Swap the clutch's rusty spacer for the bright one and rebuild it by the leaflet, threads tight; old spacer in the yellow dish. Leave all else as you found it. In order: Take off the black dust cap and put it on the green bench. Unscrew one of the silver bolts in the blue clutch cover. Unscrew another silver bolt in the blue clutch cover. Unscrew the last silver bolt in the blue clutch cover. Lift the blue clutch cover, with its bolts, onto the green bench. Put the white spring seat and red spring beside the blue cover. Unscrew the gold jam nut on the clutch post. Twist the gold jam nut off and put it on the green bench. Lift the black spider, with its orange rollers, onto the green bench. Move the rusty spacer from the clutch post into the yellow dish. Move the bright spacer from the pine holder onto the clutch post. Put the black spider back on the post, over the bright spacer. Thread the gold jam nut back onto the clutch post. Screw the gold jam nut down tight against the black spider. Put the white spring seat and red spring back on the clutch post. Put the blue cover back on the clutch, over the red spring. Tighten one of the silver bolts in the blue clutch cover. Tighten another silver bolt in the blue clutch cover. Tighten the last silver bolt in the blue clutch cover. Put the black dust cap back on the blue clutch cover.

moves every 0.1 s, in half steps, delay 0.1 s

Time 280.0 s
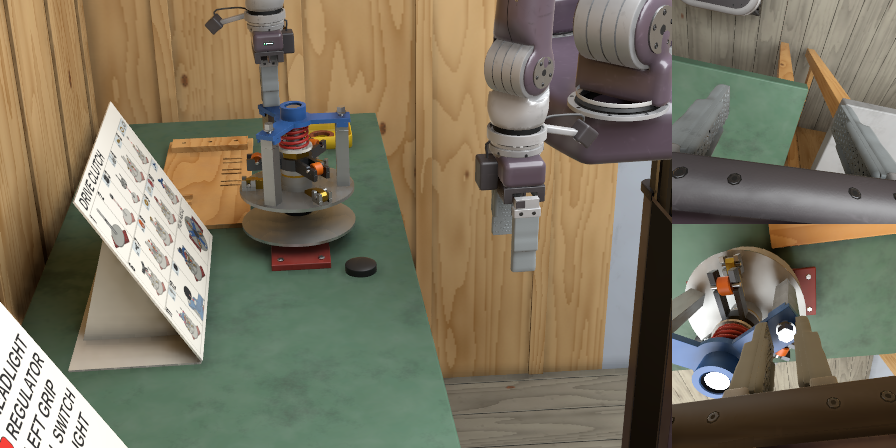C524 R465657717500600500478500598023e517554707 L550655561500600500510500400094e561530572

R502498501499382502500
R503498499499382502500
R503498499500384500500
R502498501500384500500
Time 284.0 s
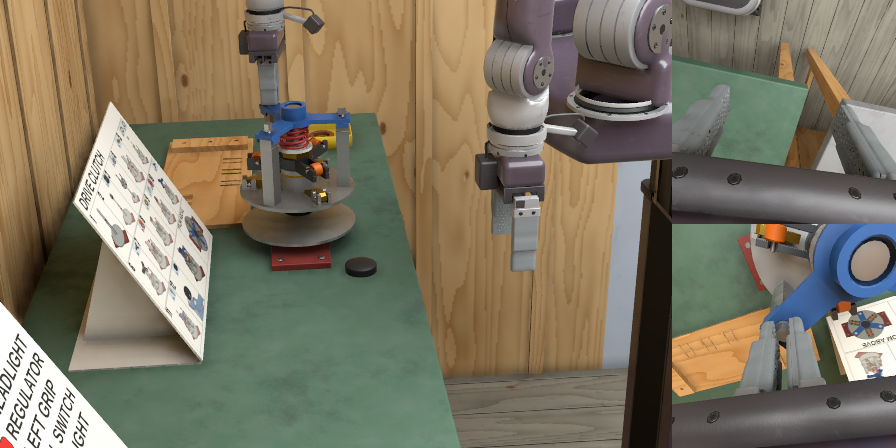C524 R465657717500600500481500402012e517554707 L550655561500600500510500400094e561530572

R505500496498620499500
R505500496498622499500
R503500495500622500500
R503502495500620500500
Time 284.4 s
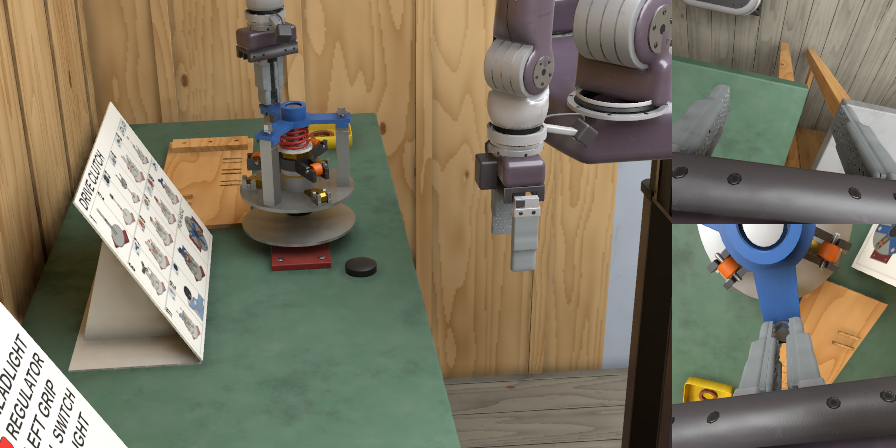C524 R465657718500600500411500454012e517554707 L550655561500600500510500400094e561530572

R503500495500620500500
R503500495498620499500
R503500495498620499500
R503500495500612500500
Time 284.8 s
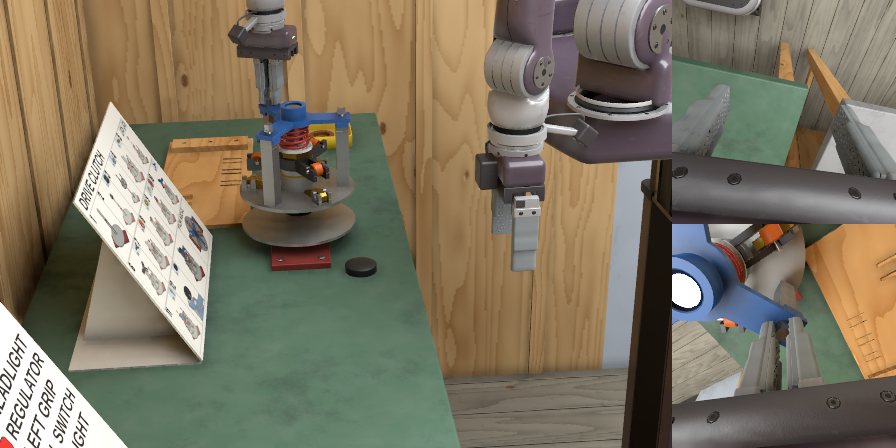C524 R465657717500600500413500550012e517554707 L550655561500600500510500400094e561530572

R502500496501600498500
R502500496500594500500
R502500496500588500500
R502500496500558500500
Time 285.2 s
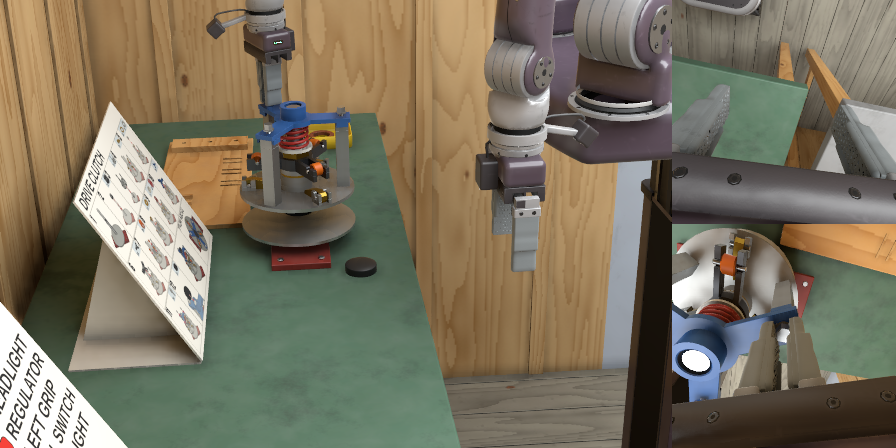C524 R465657717500600501469499595013e517554707 L550655561500600500510500400094e561530572

hold
hold
hold
R502500496498500499514
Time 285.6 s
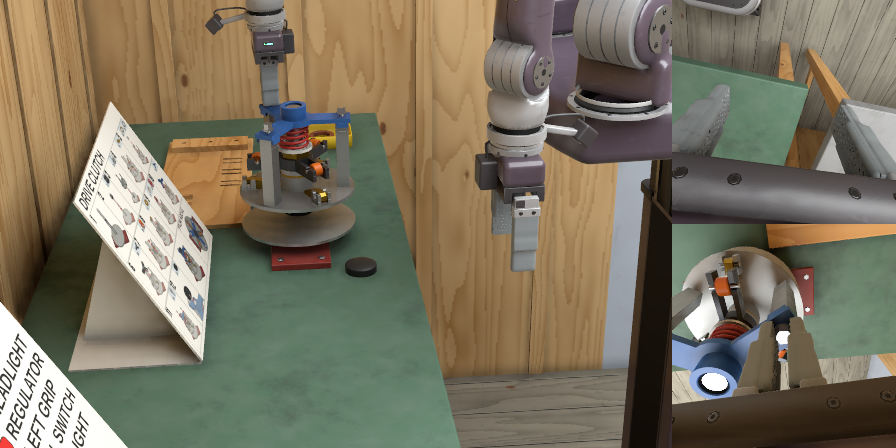C524 R465657717500600501486499599013e517554707 L550655561500600500510500400094e561530572

hold
hold
hold
R502486501499494502500
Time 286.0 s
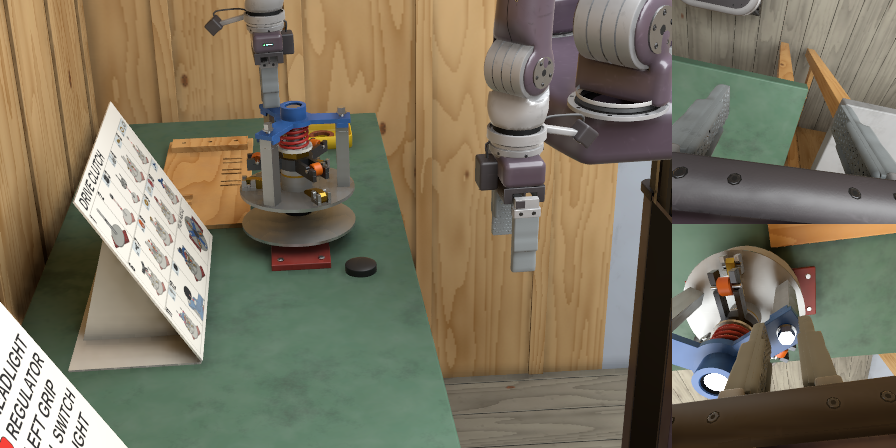C524 R465657717501600500486500599027e516555707 L550655560500600500510500400094e561530572

R502468501499482502500
R502460496500456500500
R502468488500420500500
R503478481500394500500
